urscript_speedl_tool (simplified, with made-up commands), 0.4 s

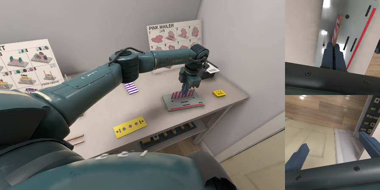R 433 144 47, 0 100 0, -73 0 68, 110. L 218 426 430, -1 100 0, 20 0 -98, 3. Base. Head 26 47. Camera 1286, 0 73 69, 100 0 0

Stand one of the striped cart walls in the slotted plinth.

right: speedl(in_tool([0.000, 0.000, 0.000, 0.00, 0.00, 0.00]), a=5)
right: rq_move(0)
left: speedl(in_tool([0.000, 0.000, -0.007, -0.01, 0.01, 0.00]), a=5)
left: rq_move(219)
set_base([0.000, 0.000, 0.000])
set_head([0.00, 0.00])
